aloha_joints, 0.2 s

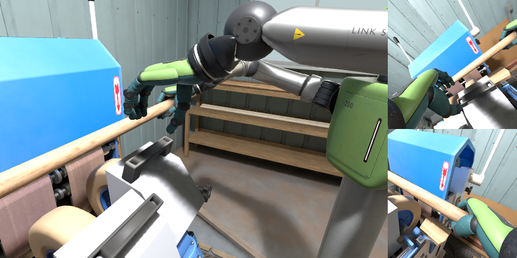R joints 108 42 -102 97 -127 54 -86, 690 -140 1182, 36 34 -87, 92 -28 27, 0, tips 18 52 119, 23 61 123, 6 34 98, -10 27 83, -21 38 101. L joints -53 143 61 76 117 -38 2, 706 163 1281, 26 -16 -95, -81 49 -31, 50, tips 15 -14 124, 21 -80 126, 4 -80 125, -12 -80 122, -27 -82 109. Camera 693 572 1422, -13 -92 -37, -99 13 4
[-0.924, 2.504, 1.066, 1.320, 2.051, -0.662, 0.035, 0.53, 0.015, -0.014, 0.124, 0.021, -0.080, 0.126, 0.004, -0.080, 0.125, -0.012, -0.080, 0.122, -0.027, -0.082, 0.109, 1.887, 0.733, -1.781, 1.702, -2.216, 0.940, -1.496, 0.00, 0.018, 0.052, 0.119, 0.023, 0.061, 0.123, 0.006, 0.034, 0.098, -0.010, 0.027, 0.083, -0.021, 0.038, 0.101]

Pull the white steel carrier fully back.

[-0.923, 2.543, 1.017, 1.386, 1.995, -0.579, 0.141, 0.53, 0.015, -0.014, 0.124, 0.021, -0.080, 0.126, 0.004, -0.080, 0.125, -0.012, -0.080, 0.122, -0.028, -0.082, 0.109, 1.875, 0.805, -1.769, 1.737, -2.240, 0.902, -1.482, 0.00, 0.020, 0.075, 0.104, 0.022, 0.051, 0.120, 0.006, 0.030, 0.091, -0.010, 0.023, 0.076, -0.019, 0.038, 0.101]
